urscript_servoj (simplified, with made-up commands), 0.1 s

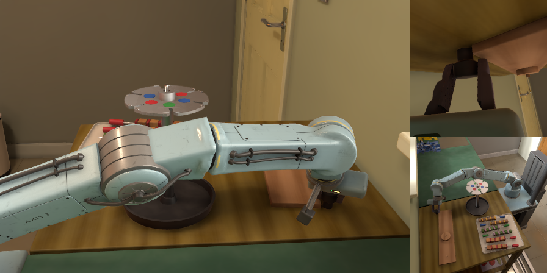R joints 6 63 31 38 -19 76 -82, 804 131 30, 23 51 -83, -91 43 1, 31. Torso joints 510. Base. Camera 473 -604 510, 11 90 -42, 99 -11 2
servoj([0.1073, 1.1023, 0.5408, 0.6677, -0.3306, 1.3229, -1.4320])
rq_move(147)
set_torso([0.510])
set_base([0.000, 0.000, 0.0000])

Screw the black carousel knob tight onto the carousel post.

servoj([0.1028, 1.0984, 0.5376, 0.6499, -0.3364, 1.3458, -1.4356])
rq_move(177)
set_base([0.000, 0.000, -0.0001])
